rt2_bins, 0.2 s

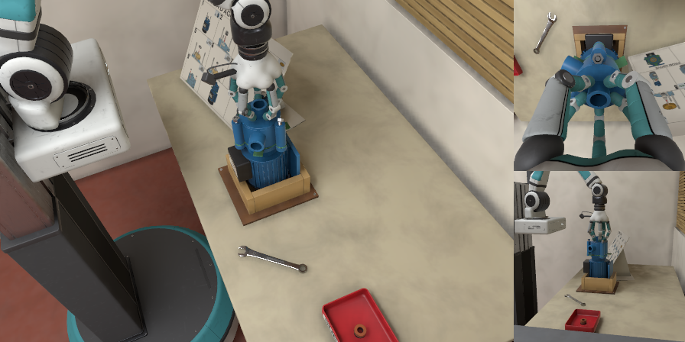R 450 -92 277, -1 -1 -100, 82 58 -2, 36, tips 0 -26 146, 24 -8 146, 15 20 145, -16 21 146, -25 -8 146. Base. Camera 230 -786 973, 17 60 -78, 93 -37 -8

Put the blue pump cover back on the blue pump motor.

0 128 128 132 128 128 128 197 128 127 128 128 128 128 128 128 128 128 129 128 127 128 128 128 128 128
